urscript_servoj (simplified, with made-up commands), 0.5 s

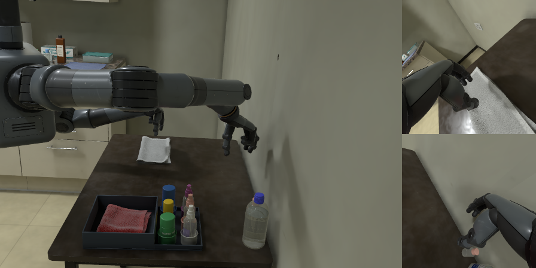R joints 76 84 -81 88 -96 45 -151, 640 -311 961, 1 1 -100, 100 -1 1, 65, tips 17 6 123, 27 88 125, 6 88 125, -13 41 66. L joints 27 16 -26 93 -12 -103 79, 609 218 850, 2 1 -100, -59 -81 -2, 45, tips 17 -16 124, 26 -77 125, 6 -77 125, -13 -41 67. Torso joints 620. Base. Camera -63 -1188 1420, 50 79 -35, 85 -52 6
right: servoj([1.3327, 1.4604, -1.4203, 1.5436, -1.6726, 0.7840, -2.6433])
right: rq_move(81)
right: set_thumb([0.017, 0.006, 0.123])
right: set_index([0.027, 0.088, 0.125])
right: set_middle([0.006, 0.088, 0.125])
right: set_ring([-0.013, 0.041, 0.066])
left: servoj([0.4667, 0.2795, -0.4523, 1.6204, -0.2081, -1.8002, 1.3717])
left: rq_move(136)
left: set_thumb([0.017, -0.016, 0.124])
left: set_index([0.026, -0.077, 0.125])
left: set_middle([0.006, -0.077, 0.125])
left: set_ring([-0.013, -0.041, 0.067])
set_torso([0.620])
set_base([0.000, 0.000, 0.0000])

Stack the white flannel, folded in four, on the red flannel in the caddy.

right: servoj([1.3227, 1.4751, -1.4112, 1.5149, -1.6264, 0.7868, -2.7110])
right: rq_move(80)
right: set_middle([0.006, 0.088, 0.124])
left: servoj([0.4789, 0.2578, -0.4538, 1.6017, -0.2277, -1.8445, 1.4047])
left: set_thumb([0.017, -0.016, 0.123])
left: set_ring([-0.013, -0.041, 0.066])
set_base([0.000, 0.000, -0.0003])
